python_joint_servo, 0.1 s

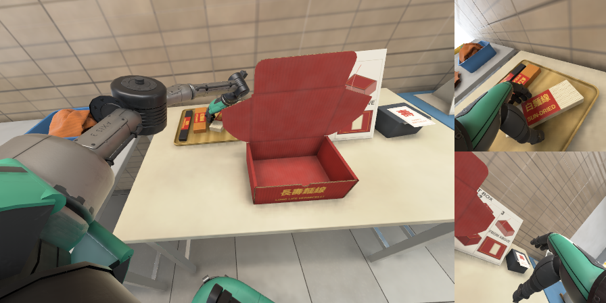R joints 22 29 8 122 42 -58 -3, 585 -262 211, 60 18 -78, 75 21 63, 96, tips 15 -12 123, 21 106 124, 4 106 125, -13 107 122, -28 104 102. L joints 95 30 -106 48 61 -83 125, 677 389 28, 20 3 -98, 11 -99 0, 74, tips 15 -2 124, 21 -91 125, 4 -92 125, -12 -92 122, -28 -93 108. Torso joints 211. Base. Head 28 38. Camera 147 41 461, 59 38 -72, 47 -88 -8
right.servo_j([0.388, 0.513, 0.144, 2.125, 0.734, -1.009, -0.049])
right.gripper.move(0.096)
right.move_thumb(0.015, -0.012, 0.123)
right.move_index(0.021, 0.106, 0.124)
right.move_middle(0.004, 0.106, 0.125)
right.move_ring(-0.013, 0.107, 0.122)
right.move_little(-0.028, 0.104, 0.102)
left.servo_j([1.666, 0.530, -1.850, 0.844, 1.064, -1.446, 2.185])
left.gripper.move(0.074)
left.move_thumb(0.015, -0.002, 0.124)
left.move_index(0.021, -0.091, 0.125)
left.move_middle(0.004, -0.092, 0.125)
left.move_ring(-0.012, -0.092, 0.122)
left.move_little(-0.028, -0.093, 0.108)
torso.move(0.211)
base.move(0.000, 0.000, 0.000)
head.move(0.496, 0.658)

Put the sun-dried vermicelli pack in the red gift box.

left.gripper.move(0.070)
left.move_thumb(0.015, -0.005, 0.124)
left.move_index(0.021, -0.088, 0.125)
left.move_middle(0.004, -0.089, 0.125)
left.move_ring(-0.012, -0.089, 0.122)
left.move_little(-0.028, -0.090, 0.109)
